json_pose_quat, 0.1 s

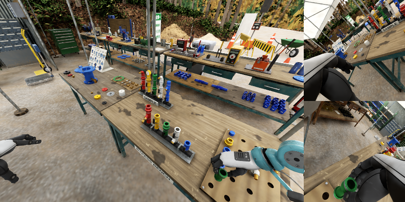R 269 -312 134, -1 0 -100, 57 82 0, 24, tips 14 28 124, 24 68 126, 7 65 124. L 373 389 229, 26 -2 -97, -96 10 -26, 96, tips 15 12 123, 21 -106 124, 4 -106 125. Base. Head -8 38. Camera 134 -12 620, 78 -11 -61, -14 -99 0
{"right": {"position": [0.269, -0.312, 0.134], "rotation": [0.003, -0.298, -0.955, 0.000], "gripper": 0.024, "thumb": [0.014, 0.028, 0.124], "index": [0.024, 0.068, 0.126], "middle": [0.007, 0.065, 0.124]}, "left": {"position": [0.373, 0.389, 0.229], "rotation": [0.089, -0.664, 0.736, -0.095], "gripper": 0.096, "thumb": [0.015, 0.012, 0.123], "index": [0.021, -0.106, 0.124], "middle": [0.004, -0.106, 0.125]}, "base": [0.000, 0.000, 0.000], "head": [-0.139, 0.661]}

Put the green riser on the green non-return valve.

{"right": {"position": [0.309, -0.289, 0.161], "rotation": [0.003, -0.299, -0.954, -0.002], "gripper": 0.009, "thumb": [0.016, 0.040, 0.121], "index": [0.023, 0.060, 0.123], "middle": [0.007, 0.063, 0.124]}, "head": [-0.138, 0.661]}
